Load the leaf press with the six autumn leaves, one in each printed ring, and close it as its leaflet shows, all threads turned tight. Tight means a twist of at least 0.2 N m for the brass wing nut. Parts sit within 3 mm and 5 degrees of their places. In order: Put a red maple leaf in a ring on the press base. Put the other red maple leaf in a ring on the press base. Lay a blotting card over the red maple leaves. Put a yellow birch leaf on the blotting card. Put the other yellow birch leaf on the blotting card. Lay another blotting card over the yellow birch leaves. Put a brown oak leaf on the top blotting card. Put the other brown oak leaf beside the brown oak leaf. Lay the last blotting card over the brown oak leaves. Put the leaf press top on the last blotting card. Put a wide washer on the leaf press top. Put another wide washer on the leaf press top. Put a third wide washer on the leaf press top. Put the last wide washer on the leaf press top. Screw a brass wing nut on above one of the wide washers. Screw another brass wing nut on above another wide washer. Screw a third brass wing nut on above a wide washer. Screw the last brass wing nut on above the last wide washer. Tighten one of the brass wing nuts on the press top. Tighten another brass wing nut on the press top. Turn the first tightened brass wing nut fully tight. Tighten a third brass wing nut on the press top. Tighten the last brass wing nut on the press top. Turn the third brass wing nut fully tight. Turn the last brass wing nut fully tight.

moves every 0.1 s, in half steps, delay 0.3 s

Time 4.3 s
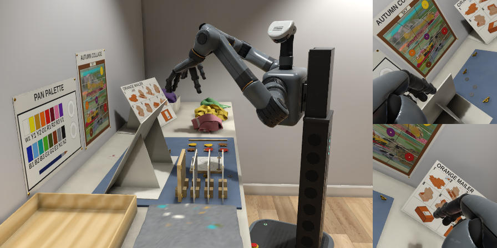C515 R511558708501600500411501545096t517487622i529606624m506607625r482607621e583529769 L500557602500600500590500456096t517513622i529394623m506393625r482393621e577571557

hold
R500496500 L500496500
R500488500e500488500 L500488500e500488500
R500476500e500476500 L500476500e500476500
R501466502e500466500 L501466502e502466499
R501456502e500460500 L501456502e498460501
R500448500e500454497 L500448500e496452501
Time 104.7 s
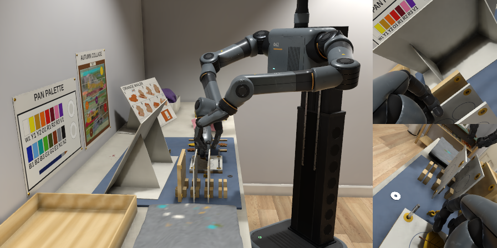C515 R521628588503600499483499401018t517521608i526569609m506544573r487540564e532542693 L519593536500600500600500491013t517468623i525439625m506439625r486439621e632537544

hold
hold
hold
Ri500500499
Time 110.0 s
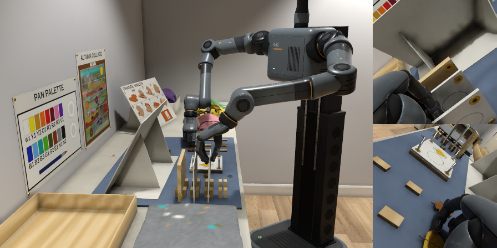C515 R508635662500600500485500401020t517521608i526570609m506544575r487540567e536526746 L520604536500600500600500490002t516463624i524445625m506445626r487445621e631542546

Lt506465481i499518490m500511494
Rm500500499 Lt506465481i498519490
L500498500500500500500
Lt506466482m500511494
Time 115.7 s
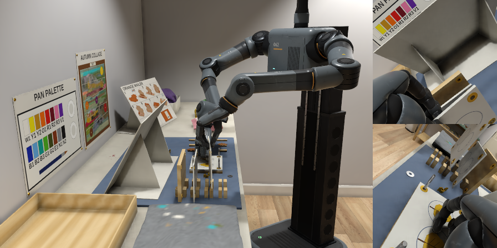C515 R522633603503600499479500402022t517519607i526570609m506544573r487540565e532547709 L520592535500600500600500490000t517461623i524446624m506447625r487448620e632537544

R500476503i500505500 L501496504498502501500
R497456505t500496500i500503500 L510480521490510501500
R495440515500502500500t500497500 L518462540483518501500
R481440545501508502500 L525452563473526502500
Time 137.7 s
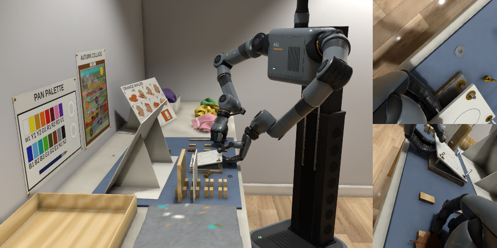C515 R542636661500600500449500414011t517528608i526568609m506544573r487540565e555546762 L537623595402519507482402513012t517467623i525439625m506439625r486439621e625537547

L493500501498500476500m500494502
L494498502497500469500
Rt500496500i500499500 L494498502497500469500
Rt500496500i500498500m500500499r500500499 L496498501497500471500
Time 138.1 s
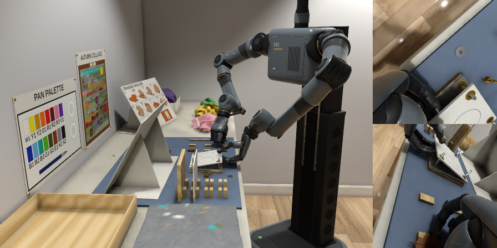C515 R542635661500600500449500414008t517531607i526567609m506544575r487540567e555545762 L536624595404526507475404513012t517467623i525439625m506439624r486439621e620533547

Rm500500498 L501498502498500476500m500499500
Rr500500498 L506500500497500479500
L508500501497500481500m500503499
Rm500500499 L511502501499500483500m500504499
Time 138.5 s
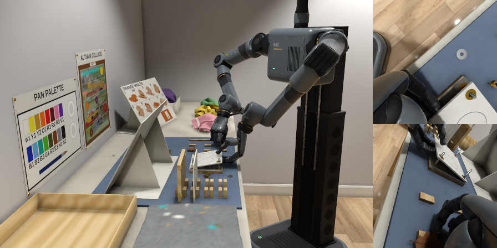C515 R542636661500600500449500414010t517529607i526568609m506544575r487540567e555546762 L536624595410544507457411515014t517467623i525439625m506436626r486439621e613525549

L513506500500500484500
L511516501500500487500
L513508500499500493500
L521484497
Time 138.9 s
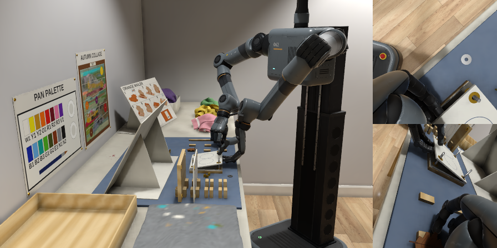C515 R542636661500600500449500414011t517528607i526567609m506544573r487540565e555546762 L538625595418556506445418517013t517467623i525439625m506437625r486439621e608518552

L526454496500498500500
L523426496501496502500
L515424493508488509500
L504446486517476520500
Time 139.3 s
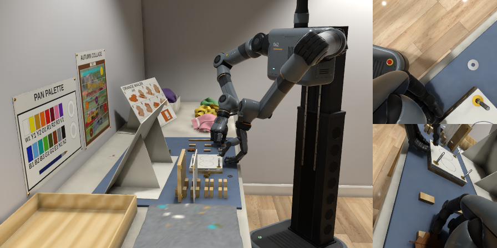C515 R542636661500600500449500414011t517528607i526567609m506544572r487540565e555546762 L542624594421561506440422517012t517467623i525439625m506439625r486439621e609514551

L494470481523466527500
L492482481526462530500
L492484481527462532500
L492482481526462533500
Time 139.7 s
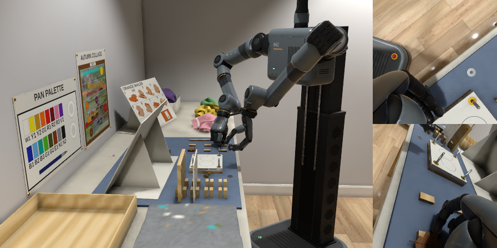C515 R542636661500600500449500414011t517528607i526567609m506544572r487540565e555546762 L544610592415553500447415502012t517467623i525439625m506439625r486439621e621511545

L493482482526464533500
L491484484526464533500
L489484481526462530500
L487482479527460529500
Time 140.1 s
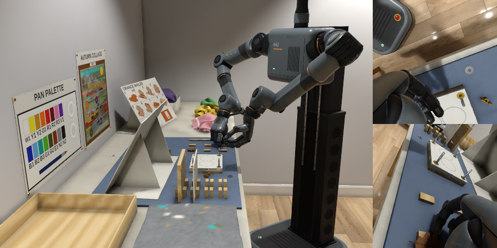C515 R542636661500600500449500414011t517528607i526567609m506544572r487540565e555546762 L542606588407534483471408473012t517467623i525439625m506439625r486439621e633521541

L482480476529460522500
L477480470533460514500
L469478463536460509500
L466480458537460503500
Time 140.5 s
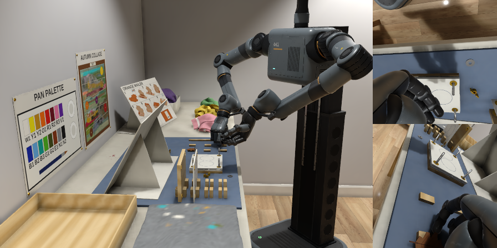C515 R542636661500600500449500414011t517528607i526567609m506544572r487540565e555546762 L539602583410520461502413451012t517467623i525439625m506439625r486439621e641530541

L465480456537462497500
L464478457539462496500
L464476457539462496500
L464478455539462496500e483476499
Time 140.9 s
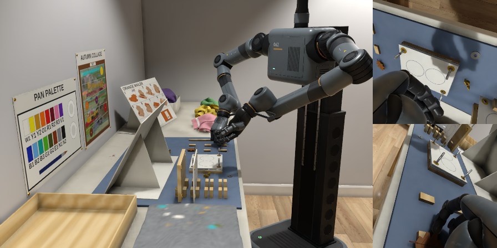C515 R542636661500600500449500414011t517528607i526567609m506544572r487540565e555546762 L533597574423529442524429433012t517467623i525439625m506439625r486439621e640531541

L464478455540462497500
L463478453540460497500
L465478453539460496500
L464476452539462496500
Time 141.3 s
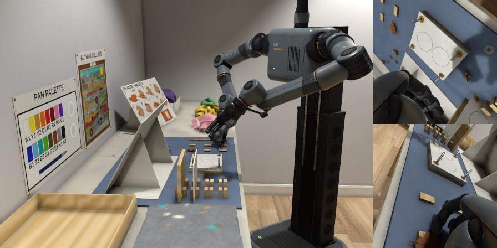C515 R542636661500600500449500414011t517528607i526567609m506544572r487540565e555546762 L527594565440547435540446425012t517467623i525439625m506439625r486439621e638528541

L465480453539462496500
L468484456539462496500
L470490462539462496500
L476498465539460496500
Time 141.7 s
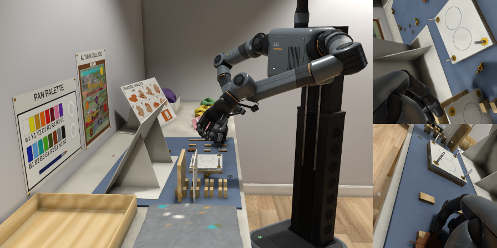C515 R542636661500600500449500414011t517528607i526567609m506544572r487540565e555546762 L519590553463569438563469429012t517467623i525439625m506439625r486439621e632524542

L478502471539460496500
L482504476537462497500
L485508476537462497500
L484510475540462497500
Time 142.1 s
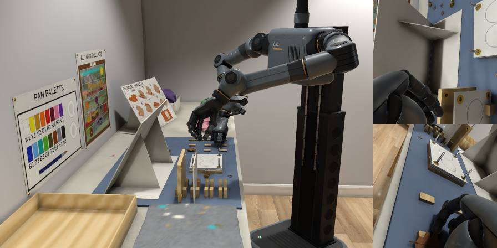C515 R542636661500600500449500414011t517528607i526567609m506544572r487540565e555546762 L514589545482586453581486444012t517467623i525439625m506439625r486439621e626524543

L484510475539462496500
L485510476537462497500
L487510479533466498500
L490508482526474496500e485506510
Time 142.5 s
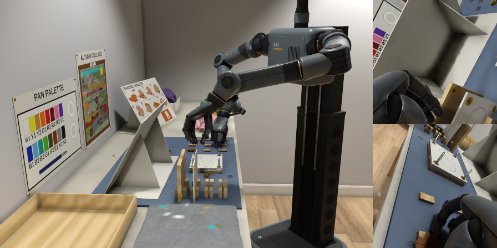C515 R542636661500600500449500414011t517528607i526567609m506544572r487540565e555546762 L511591541494596473593496464012t517467623i525439625m506439625r486439621e623526545

L494504490517482499500e488498505
hold
hold
L500498500
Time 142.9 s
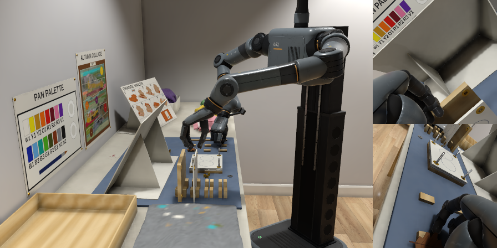C515 R542636661500600500449500414011t517528607i526567609m506544572r487540565e555546762 L508593537500600499599500489012t517467623i525439625m506439625r486439621e618529547

hold
Rt500499500 L500500500
R501500502t500495501i500503500m500500501r500500501
Rt500490501i501508500m500500502r500500502
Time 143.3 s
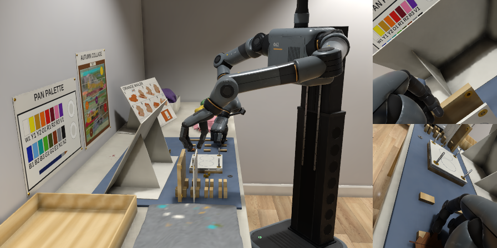C515 R542636661500600500449500414011t517528607i526567609m506544572r487540565e555546762 L508593537500600500600500491012t517467623i525439625m506439625r486439621e618528547

Rt500489502i501510500
Rt500491501m500500502
Rt500496500
hold
hold
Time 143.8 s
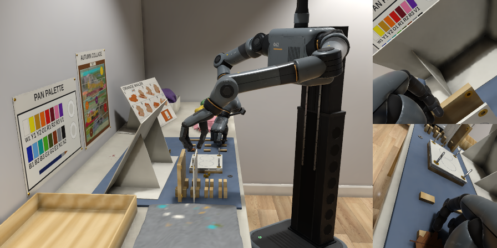C515 R542636661500600500449500414025t517518609i527575609m506544574r487540566e555546762 L508593537500600500600500491012t517467623i525439625m506439625r486439621e618528547

Rt500503499i500497500
R500498500500498500500t500502499i500499499m500500499r500500499
R502498499500496500500t500502499i500498499m500500499r500500501
R502500499500496500500r500500499
R500504500i500499500m500500501r500500501
R500506500m500500499r500500499
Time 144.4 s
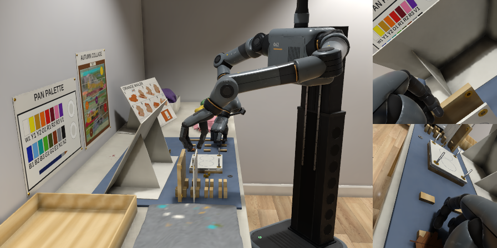C515 R542636661500600500450500414026t517517608i527576609m506544575r487540566e554545762 L508593537500600500600500491012t517467623i525439625m506439625r486439621e618528547

R500506500m500500501r500500501
R499508498
R499506496m500500501
R498502494i500500501
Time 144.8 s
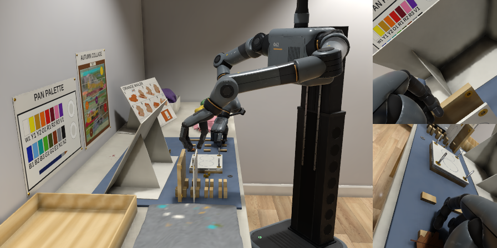C515 R543636661500600500451500413025t517518607i527575608m506544575r487540567e555546761 L508593537500600500600500491012t517467623i525439625m506439625r486439621e618528547

R499502493
R496500493
R496498493t500500501i500502502
R498496494i500503501
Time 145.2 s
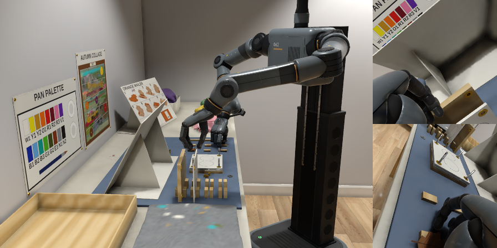C515 R542637660500600500451500413024t517518607i526573608m506544575r487540567e554547761 L508593537500600500600500491012t517467623i525439625m506439625r486439621e618528547

R500494494i500503501
R499494496
Ri500499500
hold
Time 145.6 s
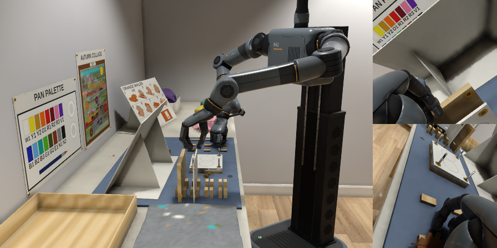C515 R542637658500600500451500413025t517518608i527575609m506544575r487540567e554547760 L508593537500600500600500491012t517467623i525439625m506439625r486439621e618528547

hold
R500494500t500499499i500501499
R500490500
R500490500500498500500t500499500i500502500
